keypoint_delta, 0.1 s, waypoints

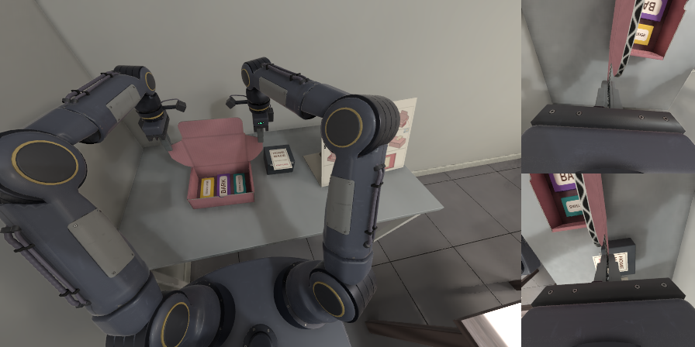R 0 427 500, 4 100 0, -9 1 100, 2. L -325 427 454, -3 100 -2, 19 -1 -98, 2. Base. Camera 623, 0 79 62, 100 0 0

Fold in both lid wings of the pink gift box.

R503500497496500501505500492 L509500498503500503498500492 B499500500
